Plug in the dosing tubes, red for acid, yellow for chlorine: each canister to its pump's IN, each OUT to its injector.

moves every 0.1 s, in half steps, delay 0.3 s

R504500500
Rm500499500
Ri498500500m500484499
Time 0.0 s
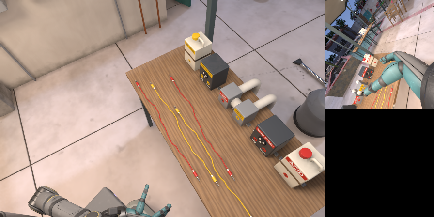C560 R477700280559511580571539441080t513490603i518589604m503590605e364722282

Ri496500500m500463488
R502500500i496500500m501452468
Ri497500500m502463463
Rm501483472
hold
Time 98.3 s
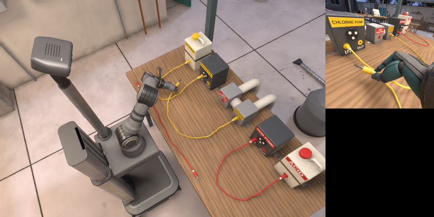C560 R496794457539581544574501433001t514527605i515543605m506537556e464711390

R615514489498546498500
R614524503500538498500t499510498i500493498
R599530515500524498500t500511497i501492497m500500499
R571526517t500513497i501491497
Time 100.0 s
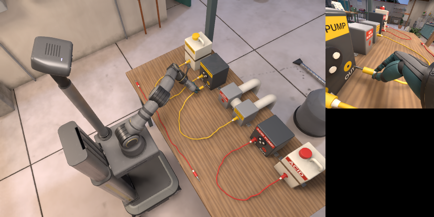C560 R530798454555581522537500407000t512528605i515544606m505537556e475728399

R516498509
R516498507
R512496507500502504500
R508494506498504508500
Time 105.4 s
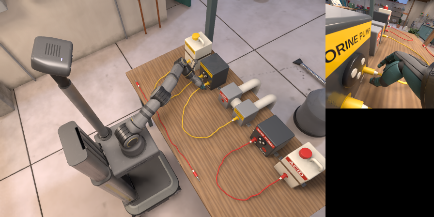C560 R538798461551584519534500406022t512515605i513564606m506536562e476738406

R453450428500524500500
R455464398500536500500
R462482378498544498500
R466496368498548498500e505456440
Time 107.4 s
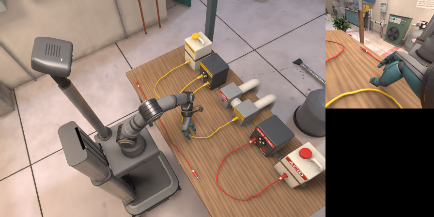C560 R514793371541582460431500427022t513515605i513563605m506536563e468708368

R482526369498546498500e506508450
R489538383498536500500
R500546408498524500500
R505540442500514500500
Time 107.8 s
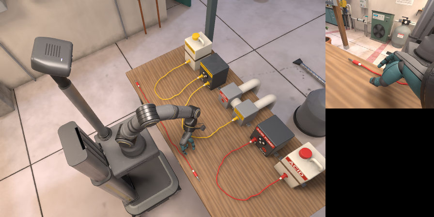C560 R509795349529582450414500449022t513515605i513563605m506536563e466706362

R505526470
hold
hold
hold
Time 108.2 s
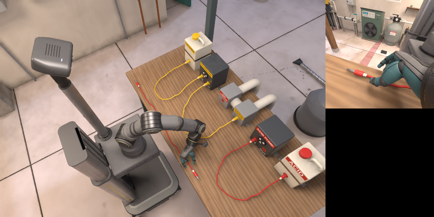C560 R508802335522582446407500462022t513515605i513563605m506536563e470710354

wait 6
R500500502
hold
hold
R513510487498500500500t500505500i500495500
R521522473
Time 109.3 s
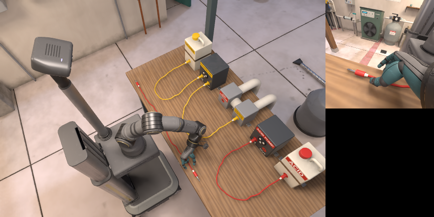C560 R508803334522581446407500462022t513515605i513563605m506536563e470710354

R526534467498502498500t500505500i500495500
R521536471t500505500i500495500
R513526483t500504500i500495500
R506514490t500505500i500494500
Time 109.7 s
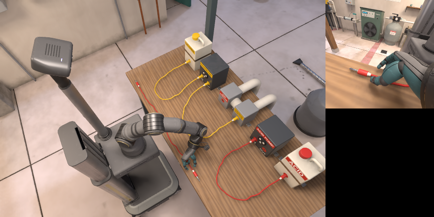C560 R510805332522581446407499462016t513519605i513559605m506536563e472711354

Rt499504500i500494500
Rt499505500i500494500
Rt499505500i500493500
Rt499506500i500492500
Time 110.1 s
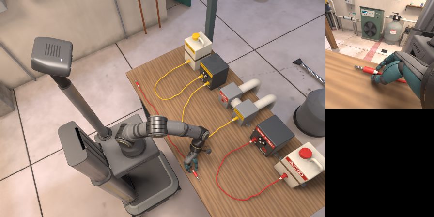C560 R512808329522581445407500463010t514523605i513554606m506536563e475715352

Rt499506500i501491499
Rt499506499i501491498
Rt500503499i501494498
Rt500507497i502488496m500500499
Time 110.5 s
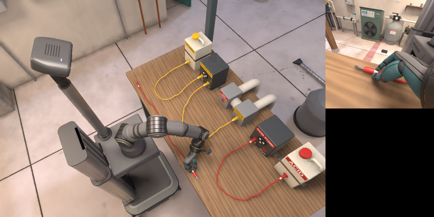C560 R512808329522581445407500463001t513529605i513549607m506536563e475715352

Rt500513495i503482494m500500497
Rt501518493i504479491
Rm500500497
Rm500500497
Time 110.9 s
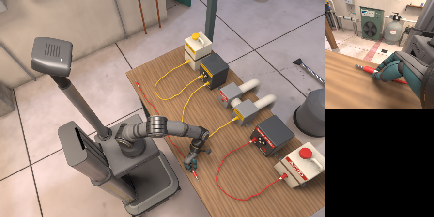C560 R512808329522581445407500463000t514530605i514547606m506536562e475715352

hold
R504488500500498500500t500516494i503482492m500500497
R508460500500496500500t500515495i503483493
R522438501500486500500t500512496i502486495m500500497
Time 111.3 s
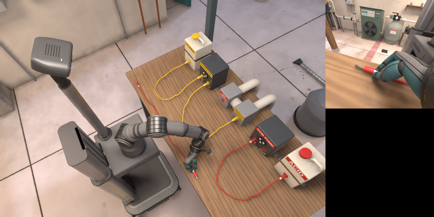C560 R512808329522581445407500463000t514530604i514545606m506537558e475715352

R540432504500472500500t500508498i501490497
R558446505500460502500t500507498i501491497m500501498
R568466505500452502500m500501500
R572482505500450500500
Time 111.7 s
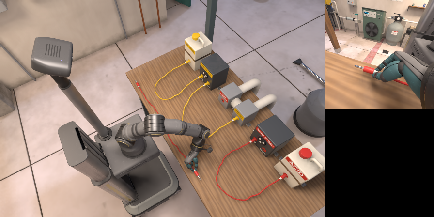C560 R514802329524581446409500459000t513530605i513546606m506537555e472712353

R572490505500450500500m500500501
R574492505500450500500
R574492503500450500500
R574494503500450500500
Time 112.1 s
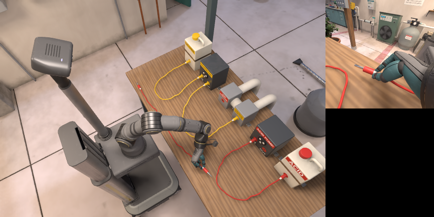C560 R525796330537581454422500437000t513528605i514544606m506538554e470710354

R572494503500450498500t500511497i501491497
R572494503500450498500t501512497i502490497
R572492503500450498500t501513496i502489496m500500499
R574492501500450500500t501514496i502488496
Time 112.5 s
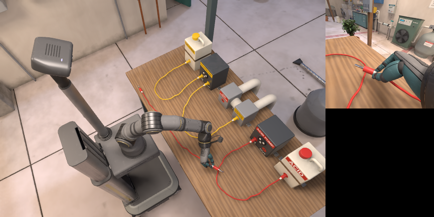C560 R538795331548581466443500418000t513528605i514544606m506537555e470710355

R574492503500448500500t501515495i502487495m500500498e501504482
R574492503500448500500
R574492503500450498500
R574494501500450498500i501487495
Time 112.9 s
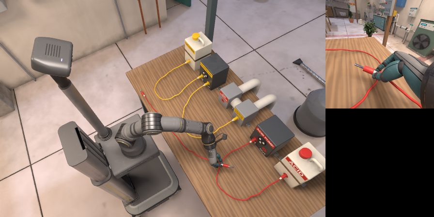C560 R550794332555581481468500405000t513528605i514544606m506537554e470710354

R574494501500450500500
R578494504500450500500
R582496506500450500500
R592504512500452498500
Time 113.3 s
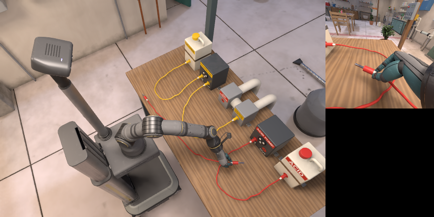C560 R562793333559581497496500400000t513528605i514543605m506537553e471711351

R605514523500454498500
R607522529500462498500
R595528532
R567526527500488500500
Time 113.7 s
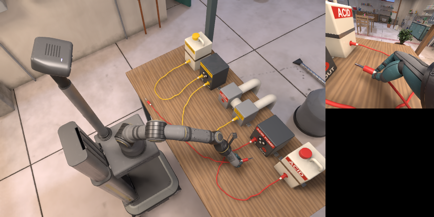C560 R578794335556581515526500404000t513528605i514543605m506537553e476717346

R537516518
hold
Rt500512497i501491497m500501500
R500500500500500498500t500510498i501494498m500500501
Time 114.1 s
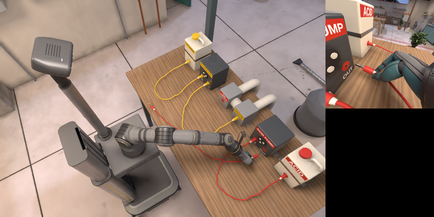C560 R590797340554581521537500407000t513528605i514543605m506537553e482726346

R500500500m500500502
Ri501493498
Rm500500502
hold
